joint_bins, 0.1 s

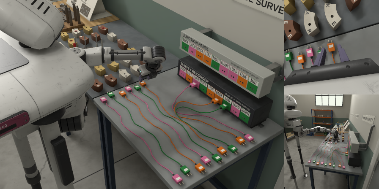R joints -58 91 91 97 -63 -102 -114, 787 197 47, 11 49 -86, 98 -21 0, 38. Torso joints 613. Base. Camera -122 -757 941, 54 58 -60, 73 -68 0

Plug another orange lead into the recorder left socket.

128 124 134 126 132 132 125 88 136 128 128 128
